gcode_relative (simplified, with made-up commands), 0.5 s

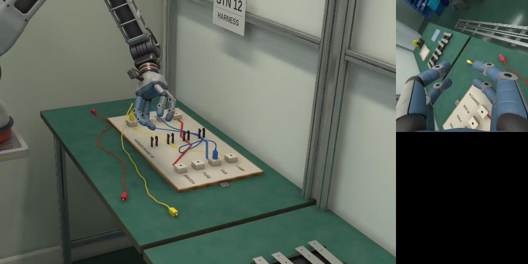R 688 -212 213, -21 -79 -57, -56 58 -59, 39, tips 18 -27 146, 18 27 146, -18 28 146, -18 -28 146. Base. Camera 54 -1577 817, 45 80 -39, 88 -48 4

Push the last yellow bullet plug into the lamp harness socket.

G91 G1 X-11.3 Y-85.6 Z-31.8 A0.6 B14.8 C14.4 S38.6
